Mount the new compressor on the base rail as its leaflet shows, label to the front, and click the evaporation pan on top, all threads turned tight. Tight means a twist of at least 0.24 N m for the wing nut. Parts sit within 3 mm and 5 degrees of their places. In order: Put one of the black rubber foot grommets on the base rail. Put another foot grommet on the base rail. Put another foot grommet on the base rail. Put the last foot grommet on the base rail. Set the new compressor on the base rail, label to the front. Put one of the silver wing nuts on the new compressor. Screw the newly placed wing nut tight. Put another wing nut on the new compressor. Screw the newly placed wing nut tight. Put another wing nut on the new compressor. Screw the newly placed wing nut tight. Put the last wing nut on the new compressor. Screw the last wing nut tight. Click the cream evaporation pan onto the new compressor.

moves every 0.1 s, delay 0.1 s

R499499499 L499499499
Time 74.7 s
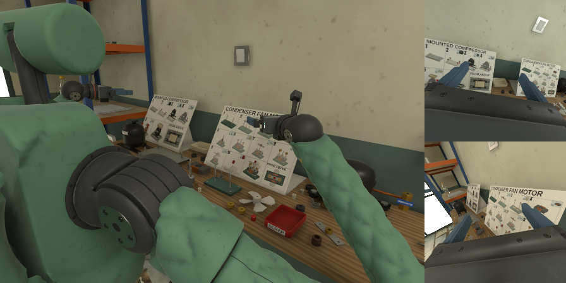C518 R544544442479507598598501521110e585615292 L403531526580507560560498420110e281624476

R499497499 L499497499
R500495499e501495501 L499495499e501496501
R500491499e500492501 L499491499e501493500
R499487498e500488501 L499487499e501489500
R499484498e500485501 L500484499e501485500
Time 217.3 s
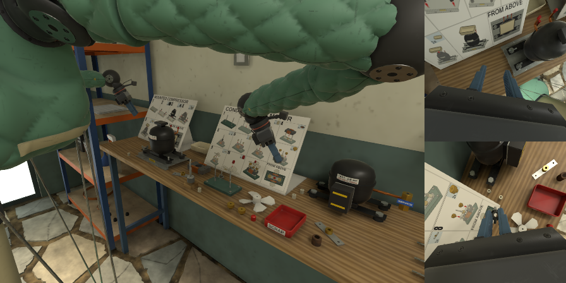C518 R557582445550586495490500400013e560492333 L396567568548588508516500401039e247517532

R481502518500482500500
R481503517500482500500
R481503517500481500500
R481502518501481500500
R482502517501482500500 L499498499
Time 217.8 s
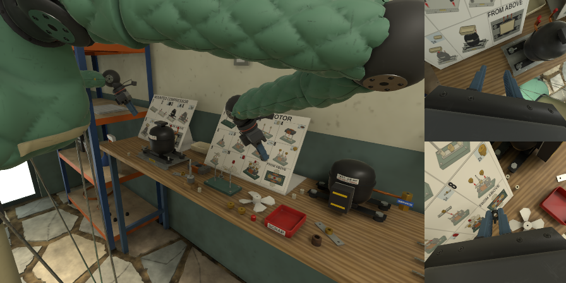C518 R547584456549586512525500403013e561495336 L396567568548588508516500401039e247517532

R481503517500482500500
R481503517500481500500
R482502516500482501500
R481502516500482501500
R481502516501482500500e502504511
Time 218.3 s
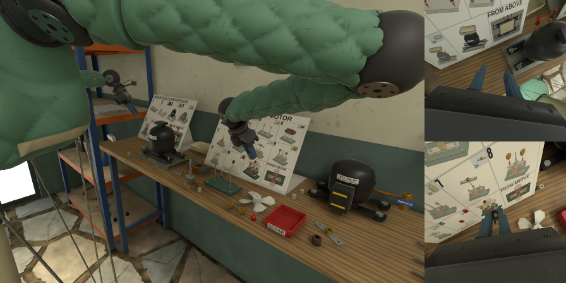C518 R537586465541587528557499418013e561498339 L396567568548588508516500401039e247517532

R481502516501481500500e502503511
R481501516500481500500
R481502515500482500500
R481502515501482500500
R480502515501482500500
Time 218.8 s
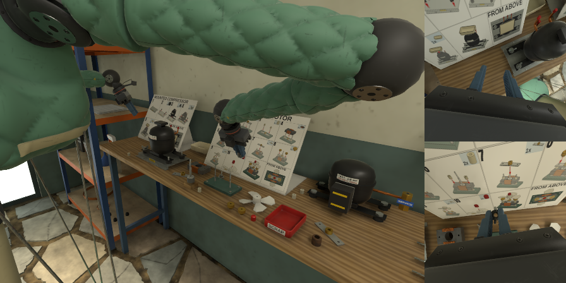C518 R527588474529586541582499443013e562500344 L396567568548588508516500401039e247517532

R481501515500482500500
R481501515500481501500
R480501514500482501500
R480502514500482500500e503502517
R479502514500482500500
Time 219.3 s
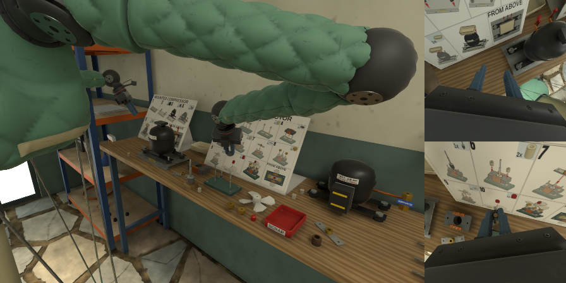C518 R516590483513587548597500475013e562502350 L396567568548588508516500401039e247517532

R480501514501482500500
R480501514501481500500
R479501515500481500500
R479501514500482500500
R478501514500482501500
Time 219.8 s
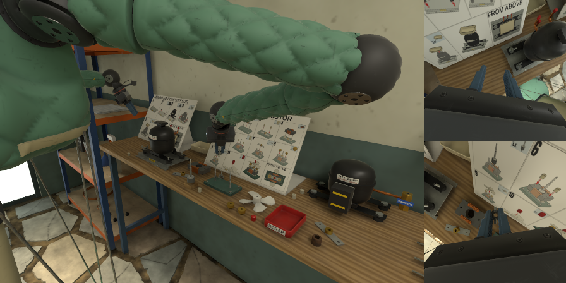C518 R505592491496587550600499510013e563504358 L396567568548588508516500401039e247517532

R479501514500481501500e502501526
R479501514500481500500e502500528
R478500514500482500500e501501529
R478500514500482500500
R477501514500481500500
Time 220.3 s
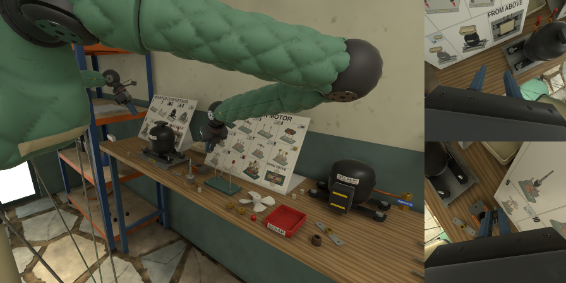C518 R494593500478587545590500544013e564504371 L396567569548588508516500401039e247517532

R478501514500482500500
R478501514500482500500
R477501515500482500500
R476500515500482500500e496502538
R476501515500481500500e495502539
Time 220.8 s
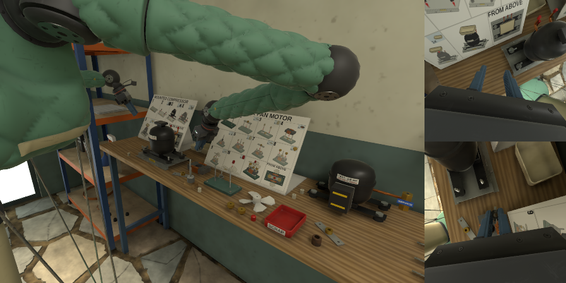C518 R481594509464587535569500572013e563505387 L396567568548588507516500401039e247517532

R475501516500481500500e493504540
R475501517500482500500e491506540
R475501517500483500500e489508540
R479501513500486500500e490507533
R483501510500489500500e491506527
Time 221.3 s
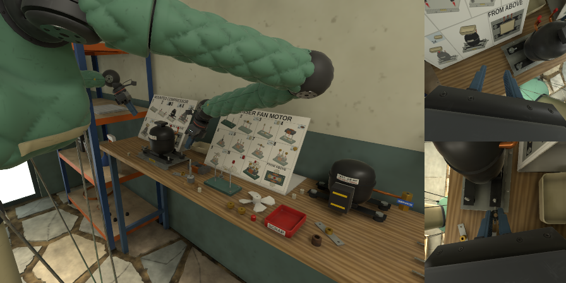C518 R468596518455587521542500591013e559507406 L395567569548588507516500401039e247517532

R491499505501494500500
hold
hold
hold
hold
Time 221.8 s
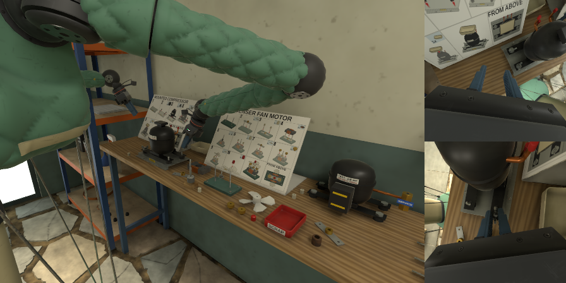C518 R466596519454587519537499593013e558508409 L395567568548588508516500401039e247517532

hold
R501500499
hold
R501499498
hold
hold
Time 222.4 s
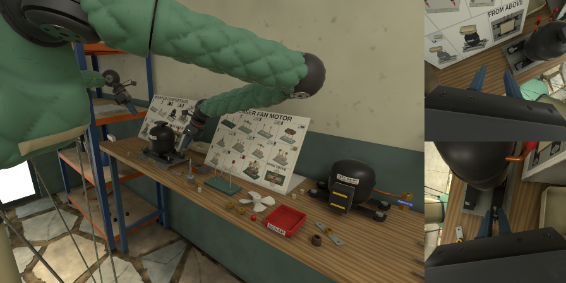C518 R466596520454587519537499593013e558508409 L395567569548588507516500401039e247517532

hold
R494502501
R489505503
R489508503
R493509502
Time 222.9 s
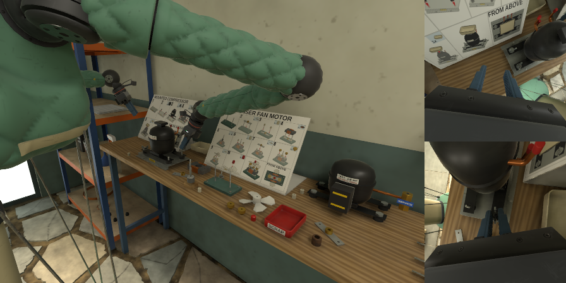C518 R462599521454587519537500593013e556510412 L395567569548588507516500401039e247517532

R497509500
R500508499
R500508498
R500507498
R500504499
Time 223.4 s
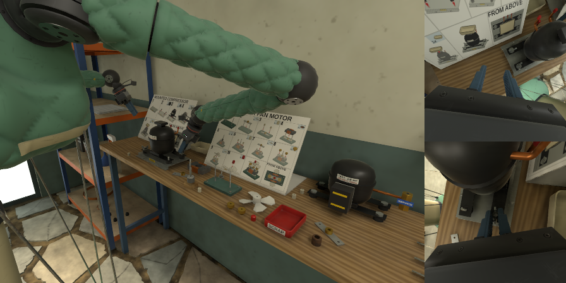C518 R461604521454587519537499593013e555513413 L395567568548588507516500401039e247517532

hold
hold
R501499500500507500500
R501499500500514500500
R501499500500517500500e501502497
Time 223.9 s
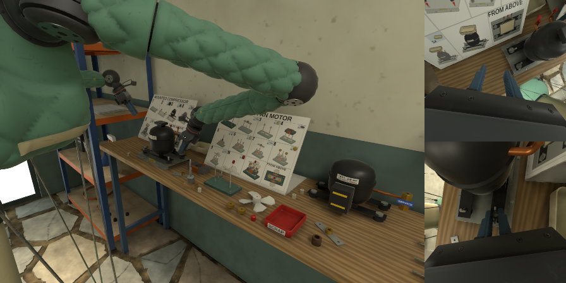C518 R461604521456587524546499589013e555513412 L395567568548588507516500401039e247517532

R501499500500518500500
R501499500500518500500
R501499500500517501500
R501499500500517501500
R501499500500516500521
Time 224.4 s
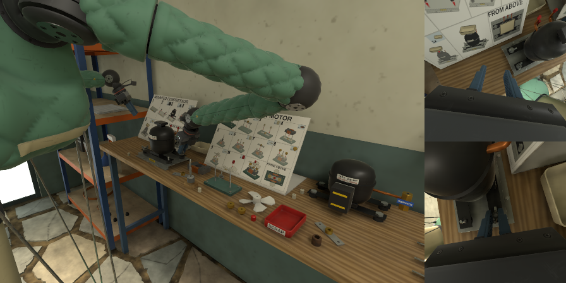C518 R462604522466587537573500568013e555517407 L395567569548588507516500401039e247517532

R501499500500509500500
Re499500504
hold
R500498498
R501497500500502500500
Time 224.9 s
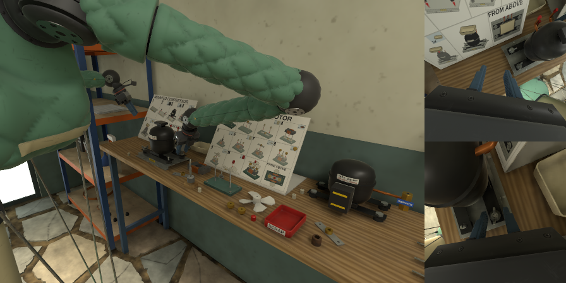C518 R462604522469587539578500562034e555518407 L395567569548588507516500401039e247517532

R502496502500503500500
R501497502
hold
hold
hold
R497498502
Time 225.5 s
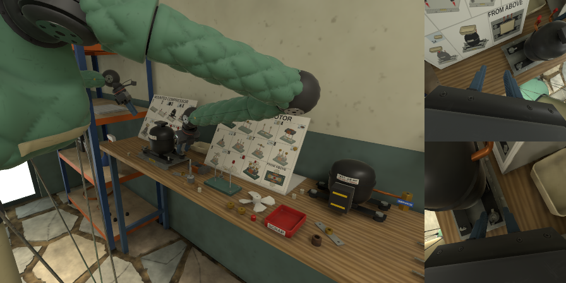C518 R462603523470587540580500560034e555518407 L395567569548588507516500401039e247517532

R495498507
R498499512
R503499514
R509499512
R513499507
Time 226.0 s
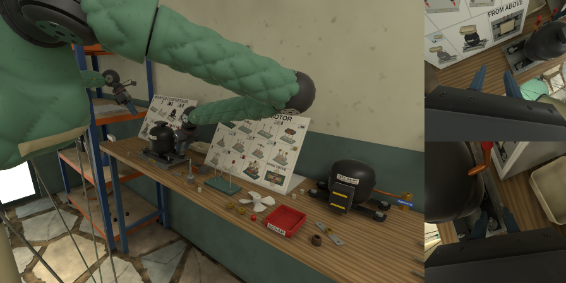C518 R462603529470587540580500560035e553519412 L395567569548588507516500401039e247517532

R516498501e503492500
R517499494
R514499489500499500500
R511500486
R509500484
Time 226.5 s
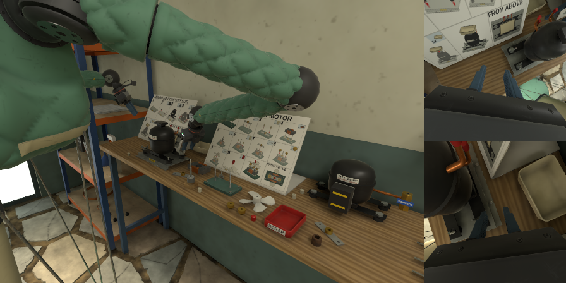C518 R469603528469587540579500561034e556516407 L395567569548588507516500401039e247517532

R505499483
R497499484
R491499485
R486499490500499500500
R483499495
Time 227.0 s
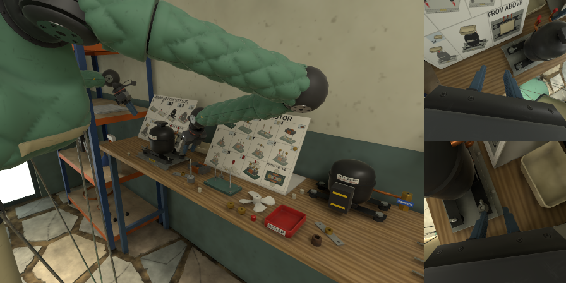C518 R469603520470587540579500561034e557516402 L395567569548588507516500401039e247517532

R484499502
R487499508
R489499512e493503521
R490499514e493502522
R496499515
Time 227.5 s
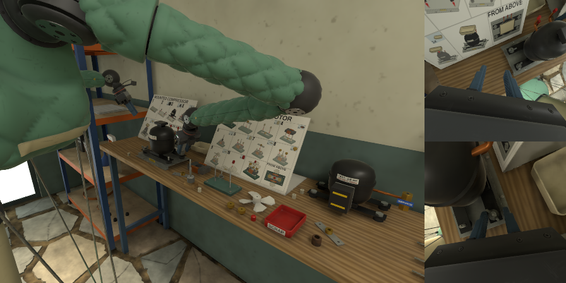C518 R462603524469587539579500562034e554518409 L395567568548588507516500401039e247517532

R502498515
R509498512
R513498508
R516498501
R516499494500499500500
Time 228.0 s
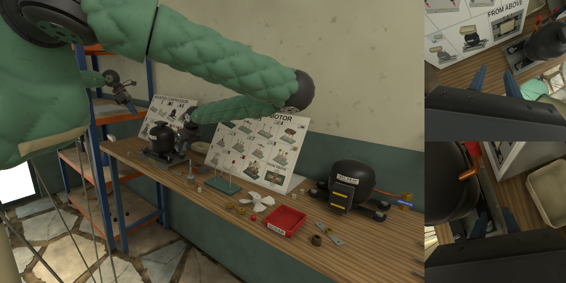C518 R465603530469587539579500562035e554517411 L395567568548588507516500401039e247517532

R514499489
R511500487
R509500484e504496491
R506500482e504495491
R498499484
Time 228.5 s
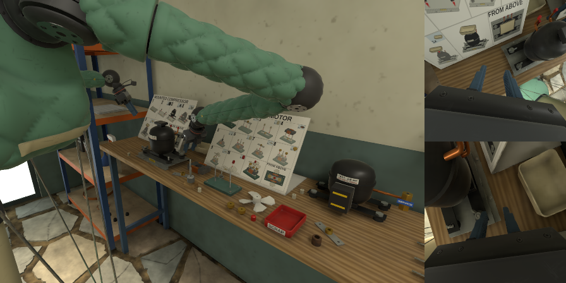C518 R471603525469587539578500562034e557515404 L395567569548588507516500401039e247517532

R491499485
R486499490 L500499499
R484499494500499500500
R484499502
R487499508
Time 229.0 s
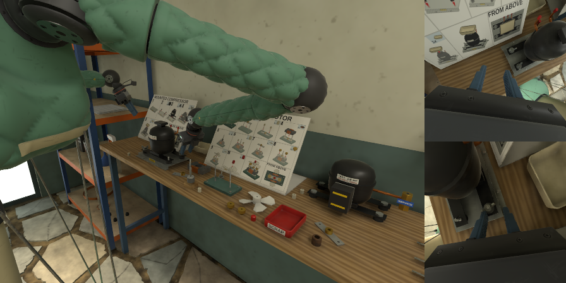C518 R466604520469587539578500563034e556517404 L396567569548588507516500401039e247517532

R488498512
R490498514
R496499514
R502499515e495498517
R509498512
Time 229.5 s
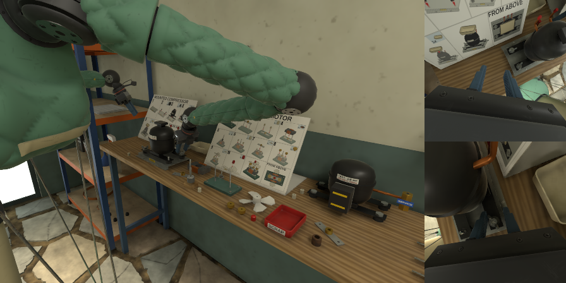C518 R461604527468587539578500563035e553518412 L395567569548588507516500401039e247517532

R514498509501499500500
R517498502
R516499495
R514500489500500500500
R511500487
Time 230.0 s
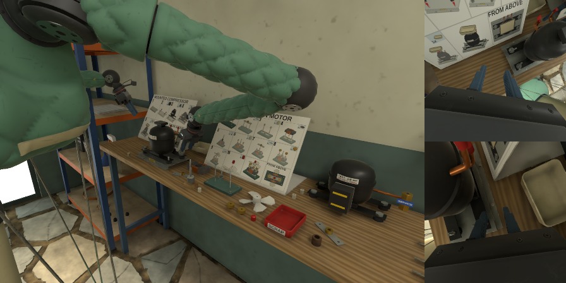C518 R468603529468586539577500564035e555516409 L395567569548588507516500401039e247517532

R509500484
R505499483
R498498484
R491498485
R486499489e498502505
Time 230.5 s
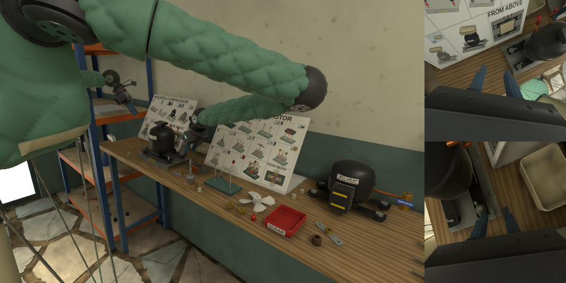C518 R470604522468586539577500563033e557516402 L396567569548588507516500401039e247517532

R484499495
R484498503500499500500
R486499508
R488499512
R490499513
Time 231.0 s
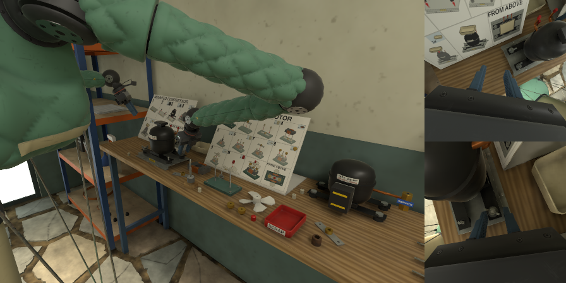C518 R463604522468587539577500564034e555518408 L396567568548588507516500401039e247517532

R496499514
R501498514500499500500
R508498512
R514498509
R516498502e502494501
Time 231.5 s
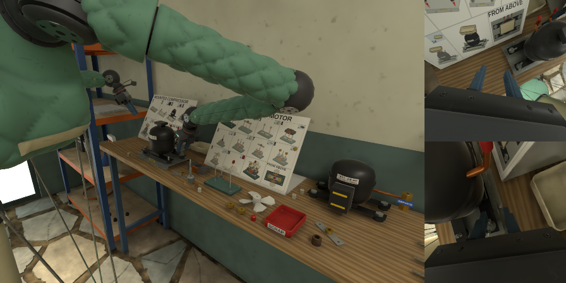C518 R463604530468587538576500565035e553518412 L395567569548588507516500401039e247517532

R516499495e504494496
R514500490e504496492
R513500487
R511500484
R506500482500499500500
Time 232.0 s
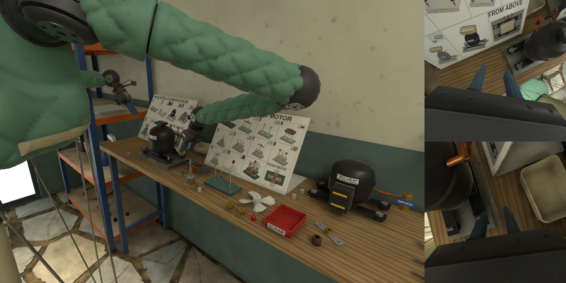C518 R470604527468587538576500565034e556515406 L395567569548588507516500401039e247517532

R499499483
R492499485
R487499489
R483499494
R484499501
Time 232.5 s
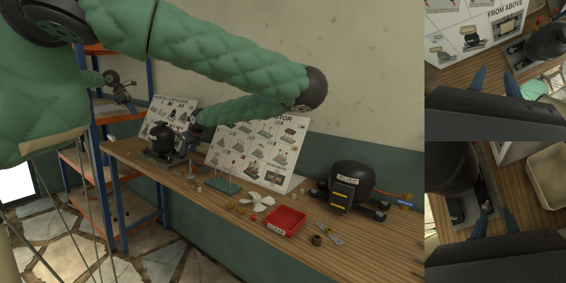C518 R468604520468586538576500565034e557516403 L396567569548588507516500401039e247517532

R487499506500499500500
R492498507
hold
hold
R500499499
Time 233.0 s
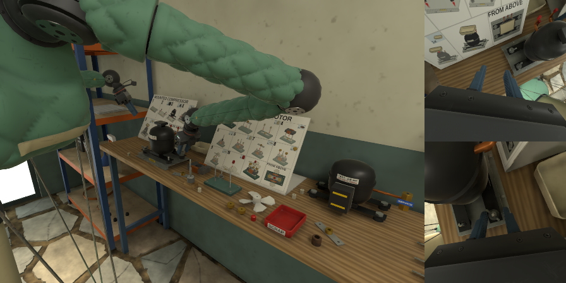C518 R463604522467587538575500566034e555518407 L396567569548588507516500401039e247517532

R499499500
R496499505e497500512
R493499509
R494499510
R497499507
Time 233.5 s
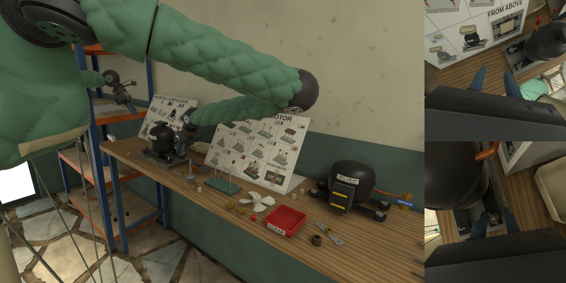C518 R461604525467587538575500566034e554518411 L395567569548588507516500401039e247517532

R500498503
hold
hold
hold
R501498495
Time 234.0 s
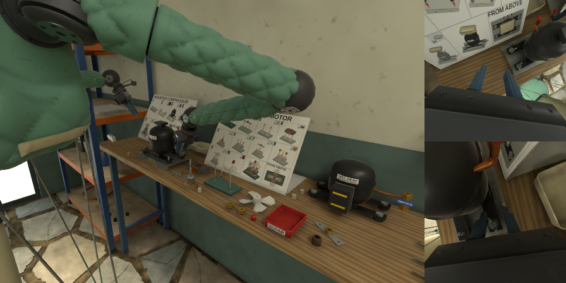C518 R460604527467587538575500566035e554518412 L395567568548588507516500401039e247517532

R502498491
R504499489500497500500
R504500489500494500500
R504500490500493500500
R503500491500494500500
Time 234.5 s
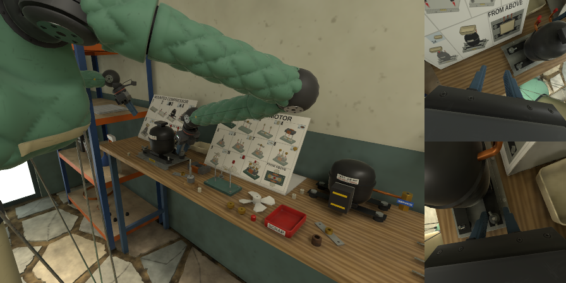C518 R462604523465587536571500570034e555516408 L396567569548588507516500401039e247517532

R501499494500497500500
R500499497
hold
R501499499500500500466
hold
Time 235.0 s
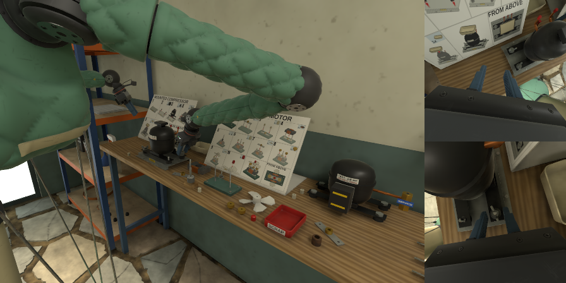C518 R462605521464587534569500573034e556516408 L395567569548588507516500401039e247517532

hold
R501499499501500500500
R501499500501501500500
R501499500500506500500
R501499500500512500500e498507499
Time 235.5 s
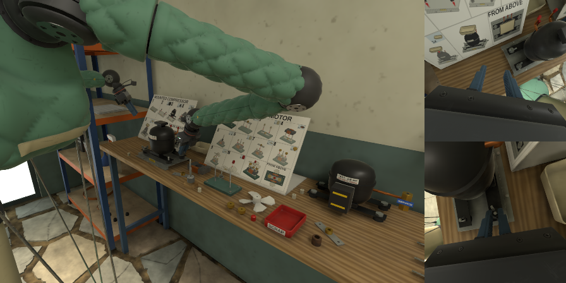C518 R462605521464587535570500572013e556517407 L395567569548588507516500401039e247517532

R501499500501515500500
R501499500501516500500
R501499500500516500500
R501499500500516500500
R501499500501515500500e494513500
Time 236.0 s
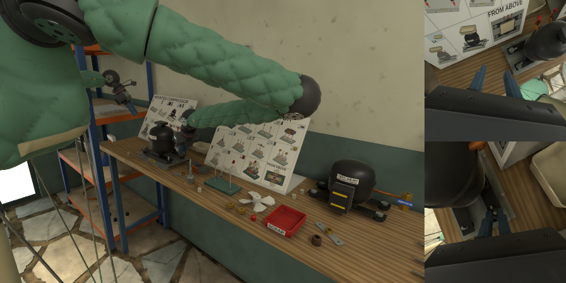C518 R462605521475587543587500550013e554523404 L395567569548588507516500401039e247517532

R501499500501516500500
R501499500500516500500
R501499500500516500500
R501499500501517499500
R501499499501516499500
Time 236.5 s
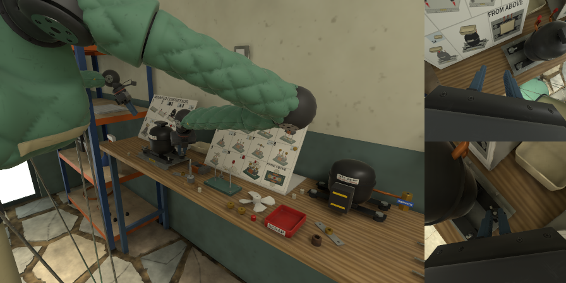C518 R462605521488587548597501524014e551531402 L395567569548588507516500401039e247517532

R501499499501510500500e495508504
hold
R500499499
hold
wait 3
R499499499
